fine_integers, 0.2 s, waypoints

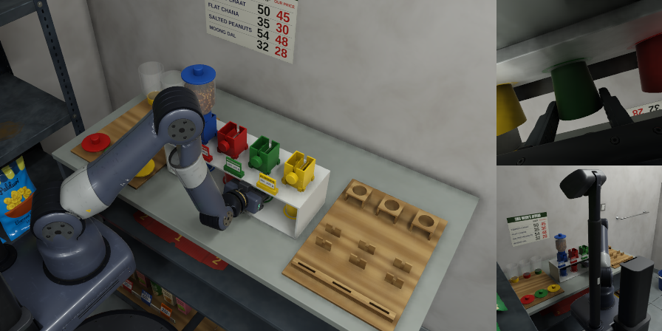R 549 -229 61, 96 1 -29, -1 100 0, 57. Base. Camera -262 -751 1053, 59 42 -69, 58 -81 1
54943,-22859,6074,-75,18617,28,5651,0,0,0

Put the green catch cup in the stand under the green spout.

54987,-22877,5723,-71,18595,23,5048,1,-6,0
